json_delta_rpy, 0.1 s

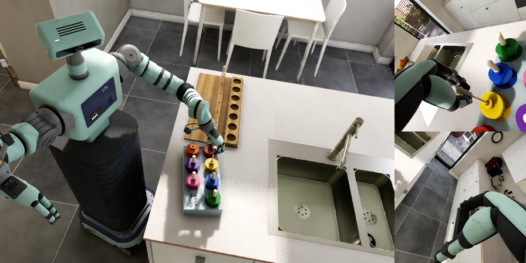R 313 -466 503, 0 0 -100, 100 0 0, 81, tips 13 -10 103, 18 89 104, 3 90 105. L 537 109 184, 2 0 -100, -99 10 -2, 7, tips 12 -28 104, 20 -47 105, 6 -48 105. Base. Camera 728 -578 1160, -24 59 -77, 89 46 8

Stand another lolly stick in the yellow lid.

{"left": {"grip": 0.13, "thumb": {"thumb_x": -0.2, "thumb_y": 1.9, "thumb_z": 0.2}, "index": {"index_x": 0.4, "index_y": -1.6, "index_z": 0.0}, "middle": {"middle_x": 0.8, "middle_y": -2.0, "middle_z": 0.1}}}
